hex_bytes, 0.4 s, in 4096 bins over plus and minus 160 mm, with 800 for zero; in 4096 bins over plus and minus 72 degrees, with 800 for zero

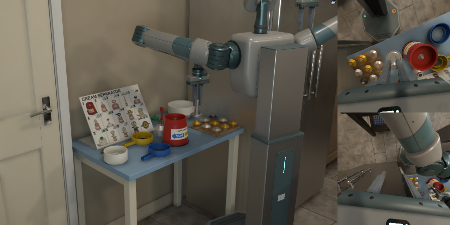R 744 267 2256, 0 100 -1, -86 -1 -50, 60. L 164 683 2209, 0 100 0, -86 0 -51, 21. Base. Camera 883, 0 32 95, 100 0 0

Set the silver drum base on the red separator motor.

7FE8017F4800800800887715C076EB800800800DF4800800800
